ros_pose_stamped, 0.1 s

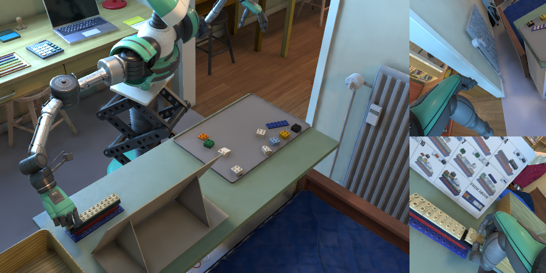R 180 -825 62, 2 0 -100, 94 -35 2, 11, tips 18 29 107, 18 64 108, 6 45 62, -10 42 56, -22 42 51. L 362 436 211, 0 0 -100, -100 0 0, 96, tips 15 12 123, 21 -106 124, 4 -106 125, -13 -107 122, -28 -104 102. Base. Camera 876 -1442 1115, -29 71 -64, 92 38 1
right_pose: {position: {x: 0.1801, y: -0.8250, z: 0.0623}, orientation: {x: 0.822, y: 0.569, z: 0.007, w: 0.006}}
right_gripper: {position: 0.0110}
right_thumb: {thumb_x: 0.0176, thumb_y: 0.0288, thumb_z: 0.1066}
right_index: {index_x: 0.0178, index_y: 0.0642, index_z: 0.1082}
right_middle: {middle_x: 0.0064, middle_y: 0.0454, middle_z: 0.0625}
right_ring: {ring_x: -0.0099, ring_y: 0.0423, ring_z: 0.0561}
right_little: {little_x: -0.0219, little_y: 0.0422, little_z: 0.0508}
left_pose: {position: {x: 0.3618, y: 0.4362, z: 0.2114}, orientation: {x: 0.707, y: -0.707, z: 0.000, w: 0.000}}
left_gripper: {position: 0.0960}
left_thumb: {thumb_x: 0.0150, thumb_y: 0.0120, thumb_z: 0.1231}
left_index: {index_x: 0.0211, index_y: -0.1057, index_z: 0.1242}
left_middle: {middle_x: 0.0040, middle_y: -0.1062, middle_z: 0.1253}
left_ring: {ring_x: -0.0125, ring_y: -0.1069, ring_z: 0.1215}
left_little: {little_x: -0.0281, little_y: -0.1044, little_z: 0.1022}
base: {forward: 0.0000, left: 0.0000, turn_left: 0.000}

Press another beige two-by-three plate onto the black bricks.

right_pose: {position: {x: 0.1809, y: -0.8219, z: 0.0589}, orientation: {x: 0.825, y: 0.565, z: 0.007, w: 0.006}}
right_gripper: {position: 0.0000}
right_thumb: {thumb_x: 0.0181, thumb_y: 0.0335, thumb_z: 0.1044}
right_index: {index_x: 0.0186, index_y: 0.0589, index_z: 0.1061}
right_middle: {middle_x: 0.0064, middle_y: 0.0454, middle_z: 0.0624}
right_ring: {ring_x: -0.0104, ring_y: 0.0418, ring_z: 0.0568}
right_little: {little_x: -0.0215, little_y: 0.0422, little_z: 0.0507}
left_pose: {position: {x: 0.3618, y: 0.4362, z: 0.2113}, orientation: {x: 0.707, y: -0.707, z: 0.000, w: 0.000}}
base: {forward: 0.0000, left: 0.0002, turn_left: 0.000}
